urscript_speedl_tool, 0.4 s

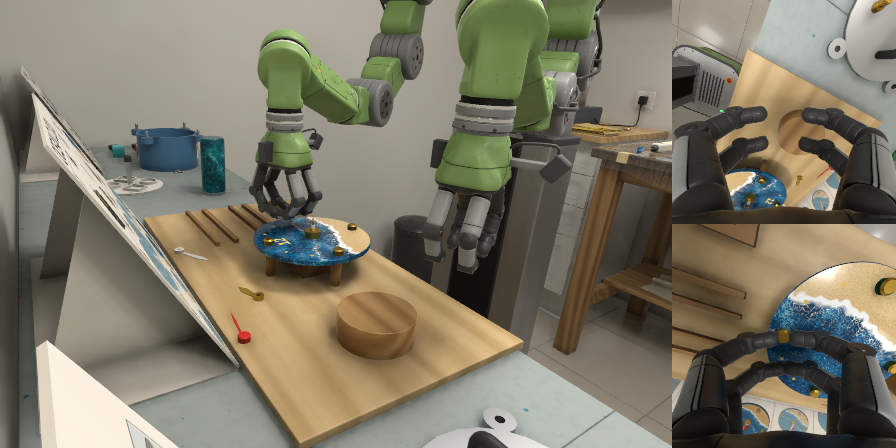R -75 263 736, 1 100 0, 80 -1 -60, 10, tips 18 -13 130, 18 13 131, -18 6 130, -18 -6 130. L 157 213 480, 0 100 0, -52 0 -85, 33, tips 18 25 131, 18 -25 131, -18 -25 130, -18 24 131. Base. Camera 340, 2 35 94, 100 -6 0

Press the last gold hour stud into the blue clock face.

speedl(in_tool([-0.001, 0.000, 0.008, 0.00, 0.00, 0.00]), a=5) # right
rq_move(255) # right
set_thumb([0.000, 0.000, 0.000]) # right
set_index([0.000, 0.000, 0.000]) # right
set_middle([0.000, 0.000, 0.000]) # right
set_ring([0.000, 0.000, 0.000]) # right
speedl(in_tool([0.000, 0.000, 0.000, 0.00, 0.00, 0.00]), a=5) # left
rq_move(188) # left
set_thumb([0.000, 0.000, 0.000]) # left
set_index([0.000, 0.000, 0.000]) # left
set_middle([0.000, 0.000, 0.000]) # left
set_ring([0.000, 0.000, 0.000]) # left
set_base([0.000, 0.000, 0.000])
